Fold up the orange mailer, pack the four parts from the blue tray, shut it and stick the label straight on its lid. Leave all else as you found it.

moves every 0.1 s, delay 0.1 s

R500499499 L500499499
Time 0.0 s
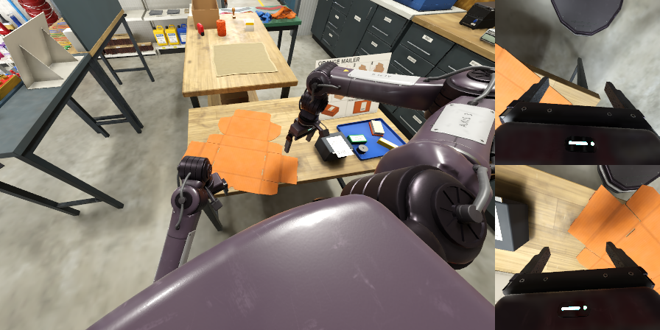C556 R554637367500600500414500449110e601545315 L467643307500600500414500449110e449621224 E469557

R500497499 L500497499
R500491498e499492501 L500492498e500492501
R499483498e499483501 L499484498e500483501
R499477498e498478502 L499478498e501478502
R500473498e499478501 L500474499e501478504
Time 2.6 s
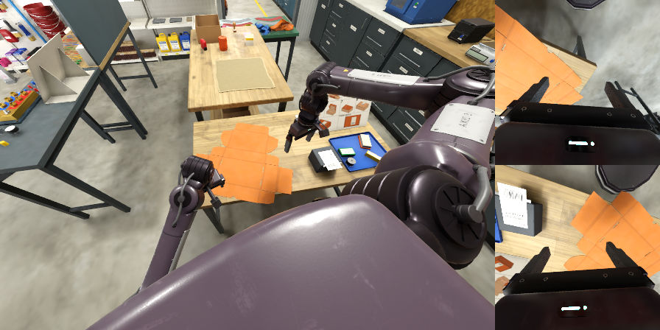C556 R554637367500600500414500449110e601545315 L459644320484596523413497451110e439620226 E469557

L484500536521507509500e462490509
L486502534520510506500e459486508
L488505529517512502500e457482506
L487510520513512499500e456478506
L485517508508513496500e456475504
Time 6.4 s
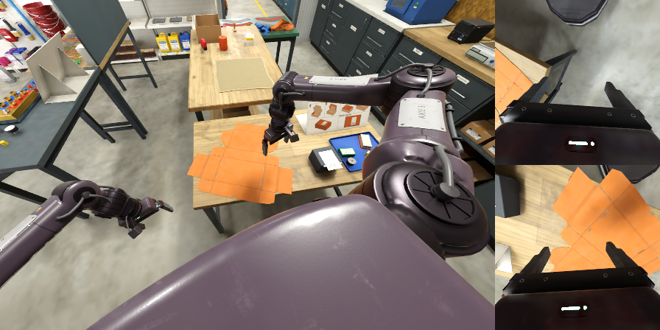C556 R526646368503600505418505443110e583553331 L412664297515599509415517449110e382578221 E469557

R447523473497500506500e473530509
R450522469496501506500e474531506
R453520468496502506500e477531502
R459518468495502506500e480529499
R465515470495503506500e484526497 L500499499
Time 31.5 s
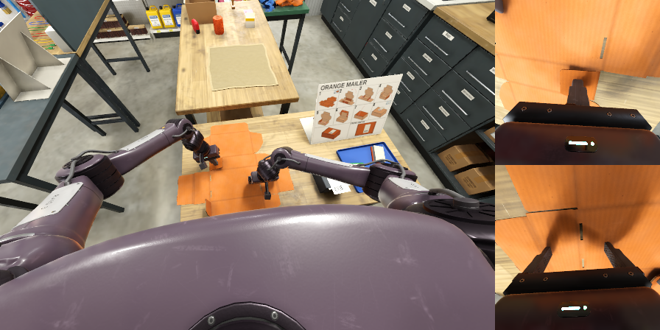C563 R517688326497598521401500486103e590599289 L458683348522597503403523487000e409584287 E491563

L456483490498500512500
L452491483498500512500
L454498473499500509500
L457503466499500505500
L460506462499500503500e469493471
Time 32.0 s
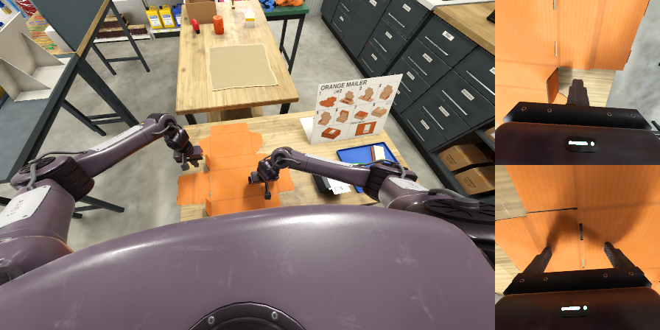C563 R517688326497598521401500486103e590599289 L434677338503600501401504486000e394580278 E491563

L462508462499500503500e471491470
L466512462
L471515464
L478513472
L486511481
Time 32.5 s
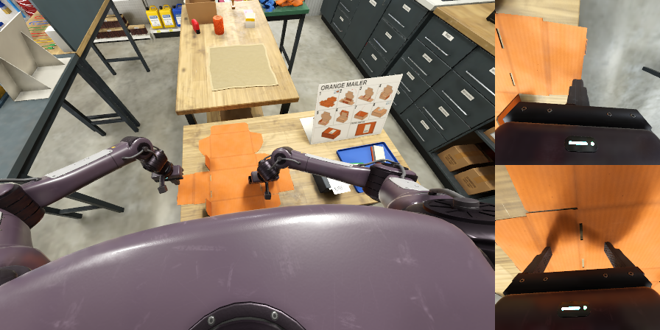C563 R517688327497598521401500486103e591599289 L415683318500600500401500486000e382576262 E491563

L494511491
L500511498
L502509501
L502506501
L503504501
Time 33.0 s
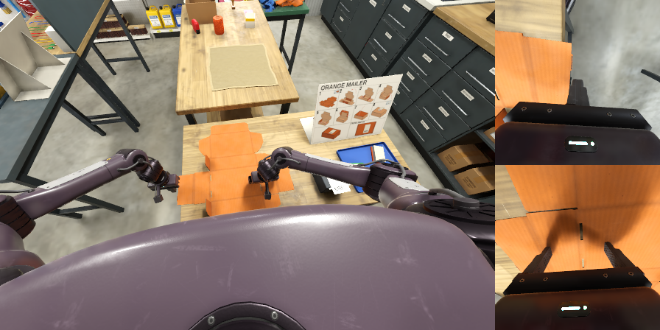C563 R517688327497598521401500486103e591599289 L413688314500600500401500486000e382578261 E491563

L504503501
L506502501
L508501501
L507500501
hold
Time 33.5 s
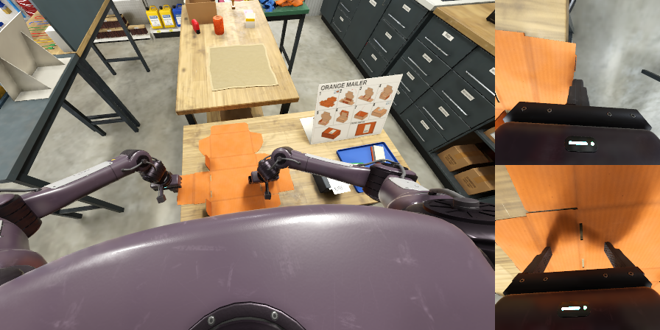C563 R518688327497598521401500486103e591599289 L415690314499600500401499486000e383579262 E491563

hold
L506496501
L506492501
L507489501
L508486501
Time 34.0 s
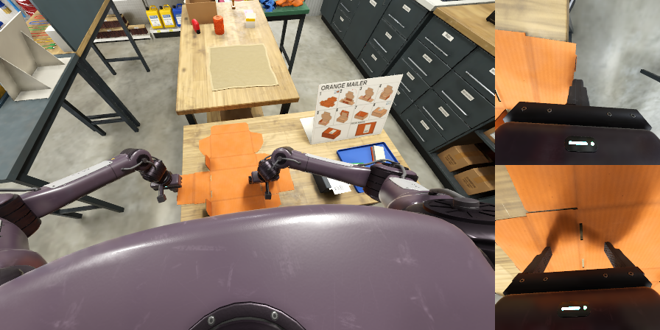C563 R518688327497598521401500486103e591599289 L415688314499600500401499486000e382578262 E491563

L513479502
L518474503500500499540
L523473503500500499540e499492506
L524478504500500499540
L516496502500501498540
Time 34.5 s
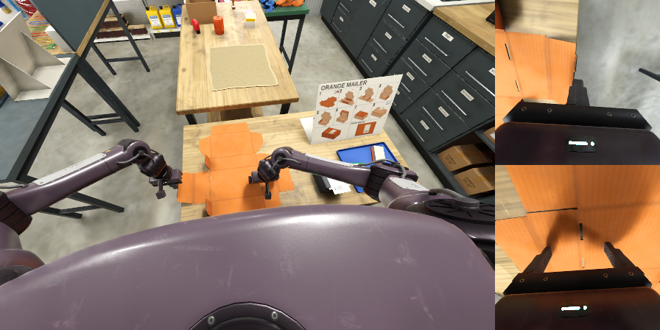C562 R518688327497598521401500486103e591599290 L421675315498600500401498486010e382574263 E491563

L506517501500500498540
L499526500500500500529
L499527500
L501528500
L500533499
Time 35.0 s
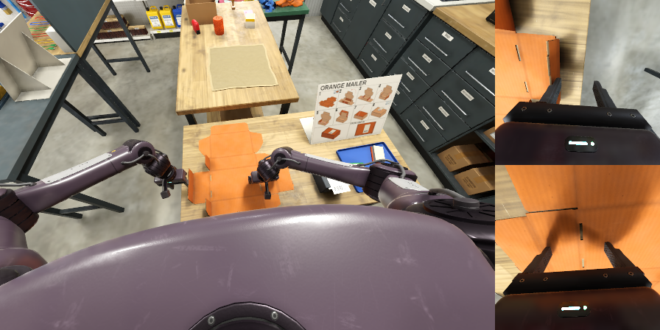C562 R517689328497598522401500486103e589599291 L423680317503600502401503488061e382577264 E491563

R499502504499500500500 L499503504499500500500
L497502504499500501500
hold
hold
hold
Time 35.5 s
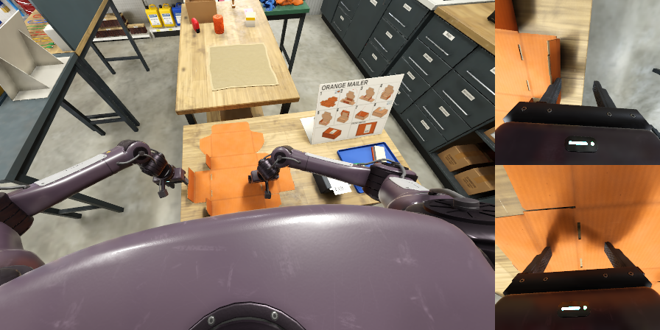C563 R517688327497598521401500486104e591599289 L424679317507600502401507488061e382576261 E491563

hold
R501503499 L501505498500500501500
R501504499 L500506498500499496500
R501506499 L500508498500499492500
R501508499 L501512498500499490500
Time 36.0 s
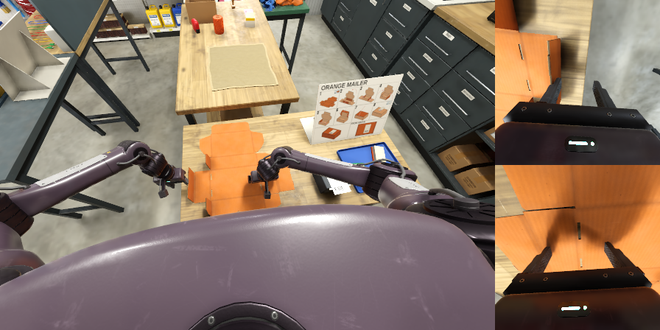C563 R517688327497598521401500486104e590599289 L424680317511599502401511487061e381576259 E491563

R501511499 L502515498501500490500
R501513499 L502519498
R501514499 L504522498498500503500
R501515499 L505523498497500512500
L506525498496500519500
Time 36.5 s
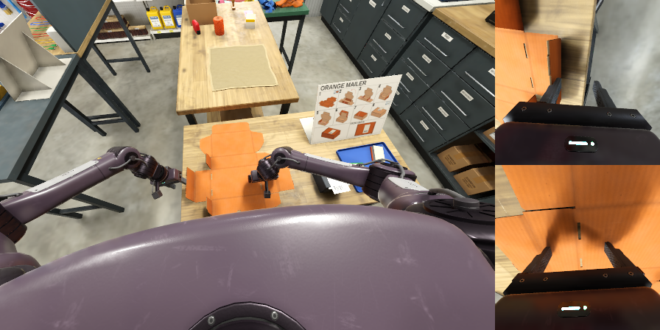C562 R517689330497597523401500486104e590599291 L423682319522597505403523488061e380577260 E491563

L505528498495500521500
R500502504499500500500 L499503504500500498500
L496505504500500492500
hold
R501503499
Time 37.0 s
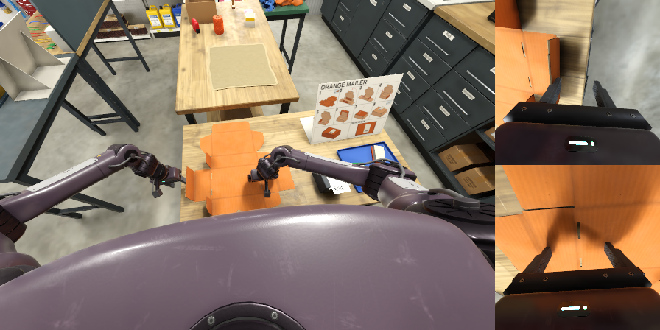C563 R517687328497598522401500486104e591599288 L424680318521598504403521488062e381576257 E491563

hold
L499502497499500505500
R502504499 L493498496499500507500
R502507499 L483496494498500511500
R502510499 L471495493497500516500
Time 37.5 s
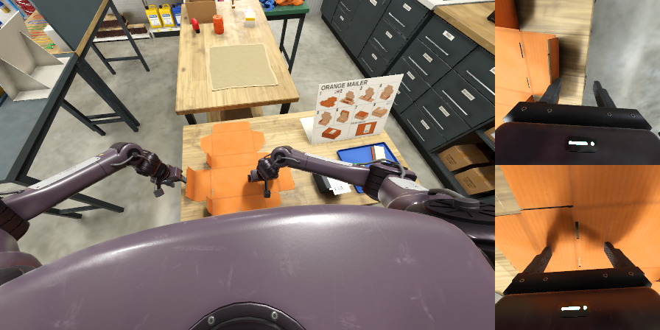C563 R517688328497597522401500486104e591599288 L421680318514599503402514487062e380576258 E491563

R502512499 L468499495497500516500
R502514499 L473509497
L482518499
L491522499500499501500e505506504
L498517500
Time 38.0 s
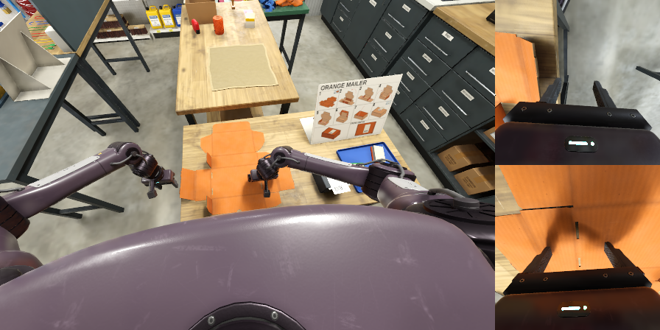C563 R517688329497597523401500486104e590599290 L407685316497600500401497487062e382577261 E491563

R502514498 L501508502
L501502501
hold
hold
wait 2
L501500501
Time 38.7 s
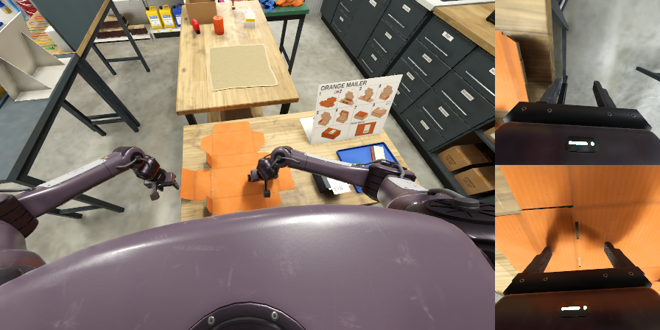C563 R517688329497597522401500486104e590599290 L407688317496600500401497487062e382578261 E491563

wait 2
L506500503500501500500
L513499505
L518497506
L520496505
L521497504
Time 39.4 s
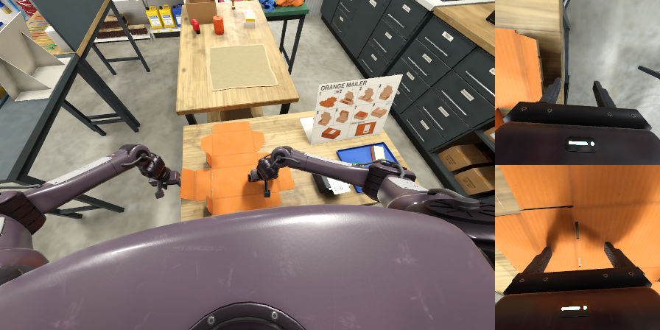C563 R517688329497597522401500486104e590599290 L414687319497600500401497487062e384580264 E491563

L520500503
L519503503
L518506503
L515506502
L512504501
